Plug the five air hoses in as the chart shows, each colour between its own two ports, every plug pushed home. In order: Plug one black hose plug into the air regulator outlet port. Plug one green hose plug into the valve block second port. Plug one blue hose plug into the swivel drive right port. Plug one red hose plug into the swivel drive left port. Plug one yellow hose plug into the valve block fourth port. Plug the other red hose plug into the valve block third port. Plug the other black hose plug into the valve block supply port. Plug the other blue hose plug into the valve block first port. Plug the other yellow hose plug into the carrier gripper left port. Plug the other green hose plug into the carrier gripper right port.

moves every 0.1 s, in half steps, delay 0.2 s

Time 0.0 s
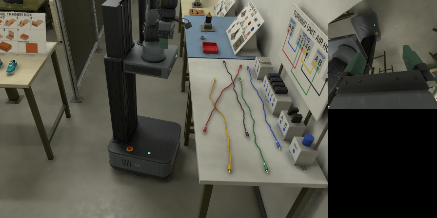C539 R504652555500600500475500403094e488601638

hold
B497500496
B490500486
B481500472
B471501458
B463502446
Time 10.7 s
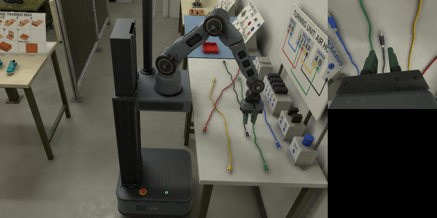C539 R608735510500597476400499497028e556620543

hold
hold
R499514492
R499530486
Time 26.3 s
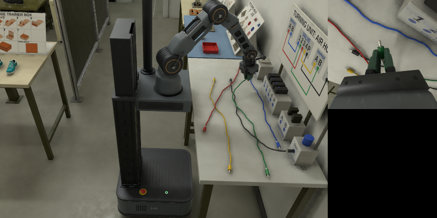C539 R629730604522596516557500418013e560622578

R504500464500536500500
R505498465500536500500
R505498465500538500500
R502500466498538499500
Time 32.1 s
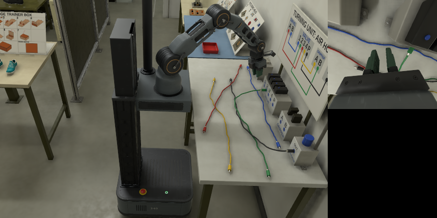C539 R643728612526597502547489412020e565630585

R499500558493466496500
R499500558493466496500
R499500558494466498500
R499500558495466496500
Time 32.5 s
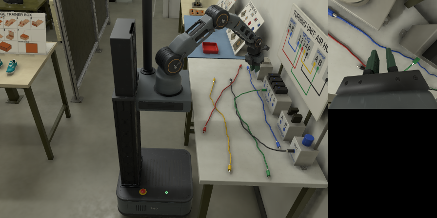C539 R642728625527596503568483428020e565633590

R499500558494466495500
R499500558494466495500
R501500558495466493500
R501498558495466493500
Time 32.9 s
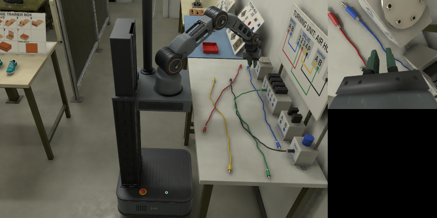C539 R642728638529596506583478450020e565636596

R499500558495466493500
R497500560495466493500
R498506556497468495500
R500524544499468494500
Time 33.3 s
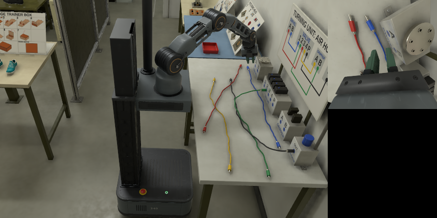C539 R642728652532594510592472474020e565641602

R500538531501472496500
R500542516500480497500
R499534507500488500500
R500518503500494500500
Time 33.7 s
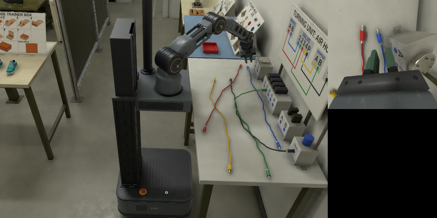C539 R641734660532593516595468496020e565647606

hold
hold
hold
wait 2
R501498498
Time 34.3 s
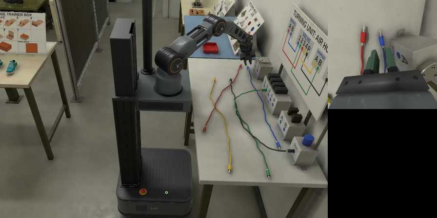C539 R641737661532593517595468500020e566650607

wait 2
R505514504494504501500
R510532510487506500500
R514548514484508500500
R515550513486508501500
R509540505492504504500
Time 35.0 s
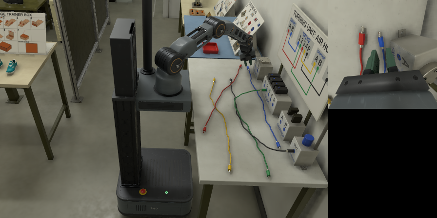C539 R643741662532594512595468499020e567655609

R502524501498500509500
R496510499501500511500
R493504499501500514500
R491502498503500515500
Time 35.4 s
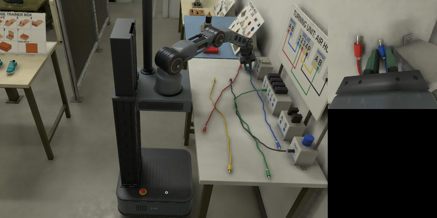C539 R644749664529596504596472498020e569669611

R490502500504500517500
R490504500506500518500
R492502501507498516500
R493498499517496511500
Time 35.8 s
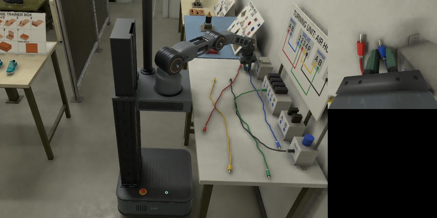C539 R643750663517598506598483498020e570674610

R494496501525498508500
R497494500527498504500
R497494500527498504500
R497496500523498503500
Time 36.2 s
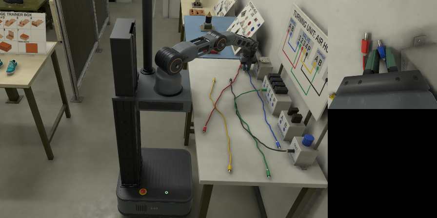C539 R641750664508598518600492498020e572672608

R497498500516500503500
R498500499509500502500
R500500500
hold
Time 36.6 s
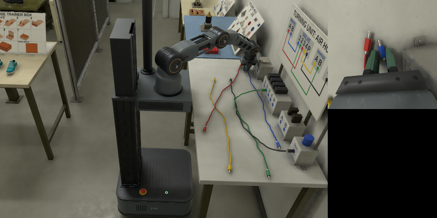C539 R640749664505594535600495498020e573666604

R500500500500500500480
hold
hold
hold
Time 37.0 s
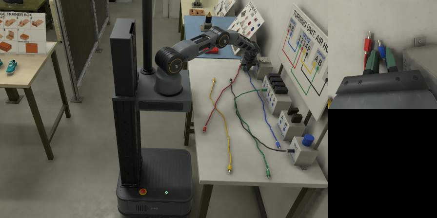C539 R640749664505593536600496498020e574665604

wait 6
R499502502
hold
hold
R493484499
R486460499
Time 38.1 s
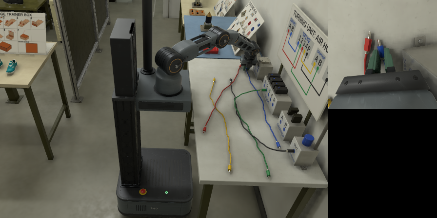C539 R640749664505593536600496498013e574665604

R478428498500506500500
R473414496500512500500
R478432489499522502500
R487462484500532503500
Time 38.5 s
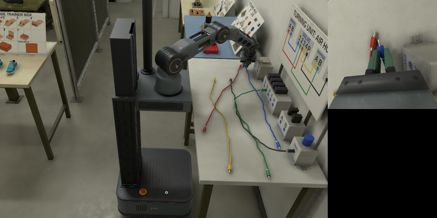C539 R638740663506593536600495496013e571656603

R496486483500538503500
R497494482500538500500
R497498482500536500500
R498500480500538503500
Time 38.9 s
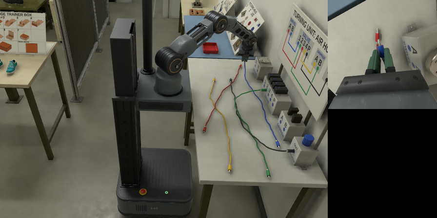C539 R634730661512593534596497473013e566643601

R498500480500538503500
R498500480500538500500
R497500482500538500500
R497500482500538500500
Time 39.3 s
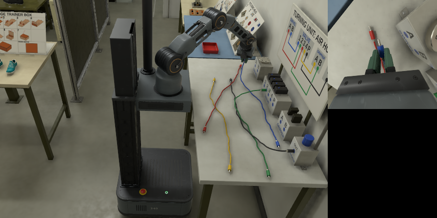C539 R634730656521593529585498447013e564639600

R497500482500538500500
R498498480502536501500
R497500479502538501500
R497500479500538500500
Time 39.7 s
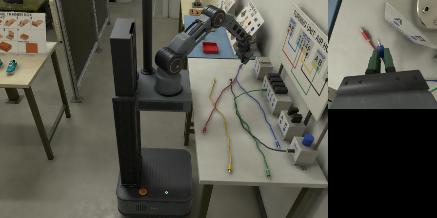C539 R633730652528593522566498425013e562636600

R497500482500538500500
R497500482502538501500
R497500479502538501500
R497500479500538500500
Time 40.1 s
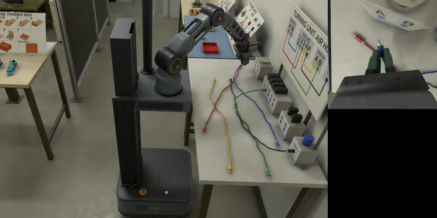C539 R633730648533593514542499409013e560634600

R495500481500538500500
R498504483502536501500
R517524486502528501500
R537544489500518500500
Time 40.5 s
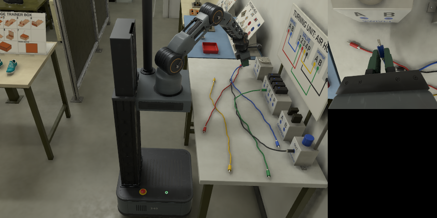C539 R632730643536593505514500401013e559633600

R545540493500510500500
R539520496
R523506498
hold
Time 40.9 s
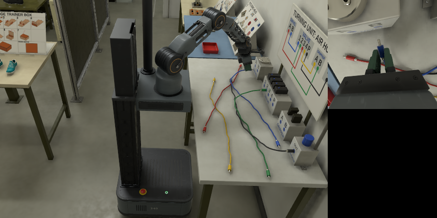C539 R638738641535594499499500400013e564640602

hold
hold
hold
R507500501
R513498500
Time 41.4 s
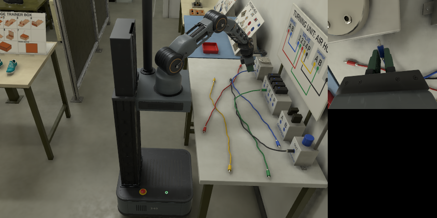C539 R641738641536593500499500400013e566643602

R514498499
R514500499
R514500499
R518500500
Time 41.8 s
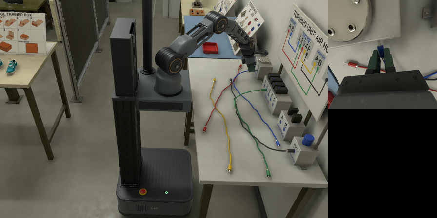C539 R643738641535594500499500400013e567644601

R520498501
R520498498
R520498498
hold
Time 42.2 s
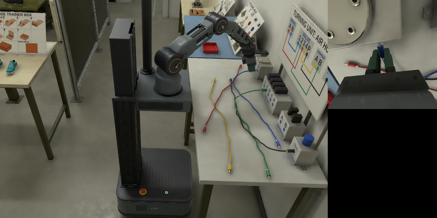C539 R643738641533594499499499400013e568645602

R518498500
R510498500
R504498501
R503498500
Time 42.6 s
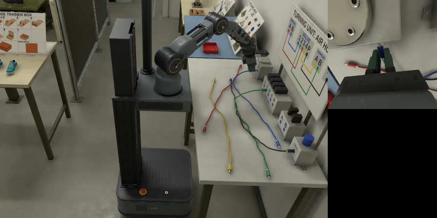C539 R644738641533594499499500400013e568645601

hold
R503498500
hold
hold
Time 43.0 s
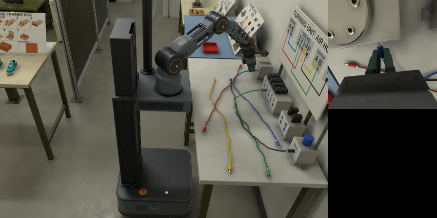C539 R644738641535594500499500400013e567644601

R506498499
hold
hold
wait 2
R507500501
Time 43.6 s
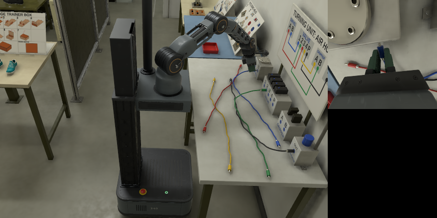C539 R644738641535594499498500400013e567644601

R506500502
R506496502
hold
R506496499
R507498498
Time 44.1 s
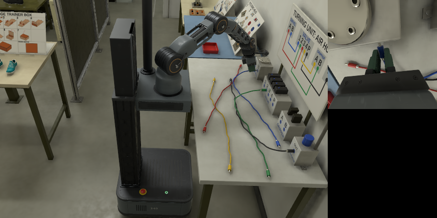C539 R644738641535594499498500400013e567645601

R505498497
R507500495
R505502497
R507502495
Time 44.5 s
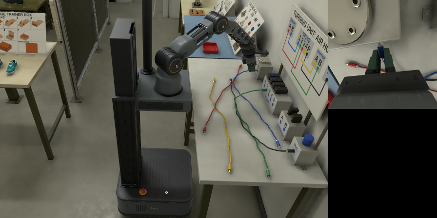C539 R644738641535594500499500400013e567644601

R508504496
R506504499
R503500500
R503498500
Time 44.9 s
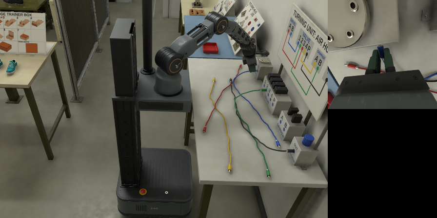C539 R644739640535594500499500400013e567645601

hold
R506498499500500497500
R507498501
R507498501
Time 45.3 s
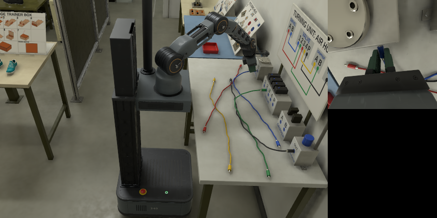C539 R644739640535594500499500400013e568645601

R507498501
R508498499
hold
R510498500
R510498500501502498500
hold
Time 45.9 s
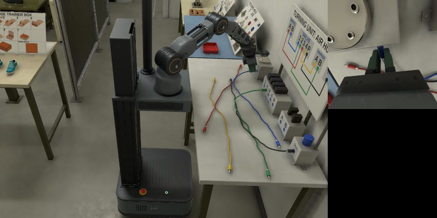C539 R645739640535594499499500400013e568645601

R503500500
R504500498500500500500
hold
hold
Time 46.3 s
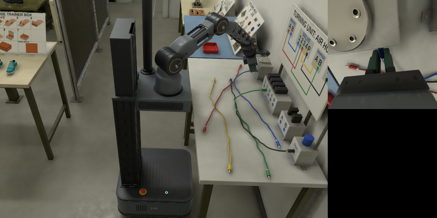C539 R646738641535593499498500400013e568646601

R507500498
R508500499
hold
hold
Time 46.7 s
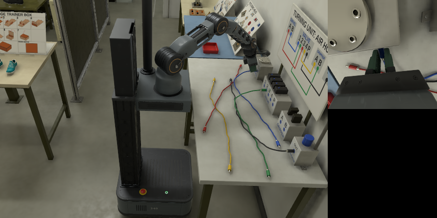C539 R646738640535594499498500400013e568646601

hold
R503500500500500500500
hold
hold
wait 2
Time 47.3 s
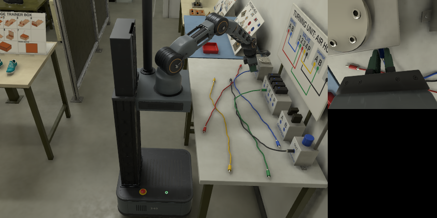C539 R646738640534594499498500400013e568646601

R508500499500500497500
R514500499501498496500
R518500500
R523500498
R525500498
R528498497
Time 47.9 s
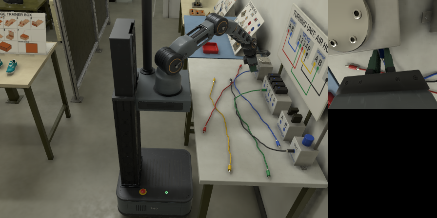C539 R646738641534594500499500400013e568647601

R527498499
R523500498
hold
hold
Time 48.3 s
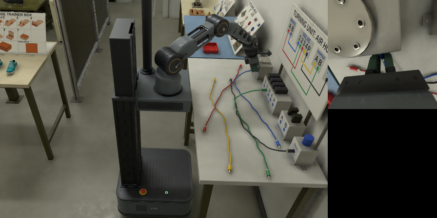C539 R648738641534594500499500400014e569648601

R507500498
R500500497
R497500497
hold
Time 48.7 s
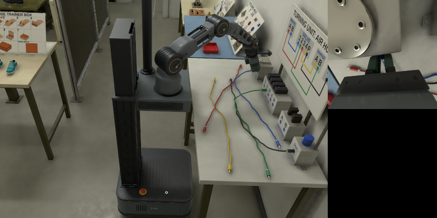C539 R648738641535594500499500400013e569648601

hold
R500500500500500500500
hold
hold
hold
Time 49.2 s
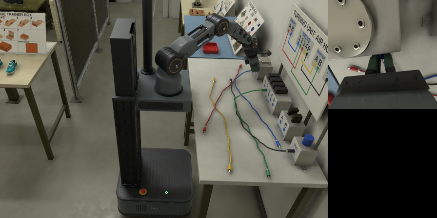C539 R648738641536593501499501400013e569647601

R498500499500500500514
hold
hold
hold
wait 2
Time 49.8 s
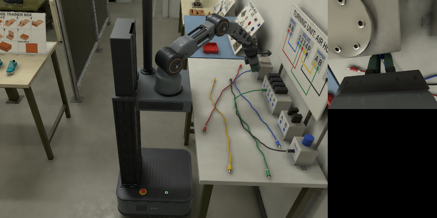C539 R648738641536593501499501400014e569647601

R500498500
R496484499
R490464500
R484454507499492502500
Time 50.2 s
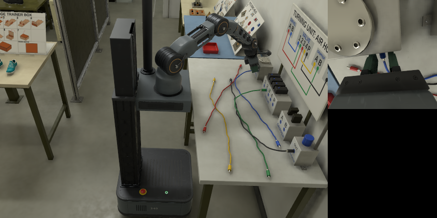C539 R648738641536593501499501400027e569647601

R480452518500480503500
R480470525500470503500
R484490529499464504500
R485500531499462504500
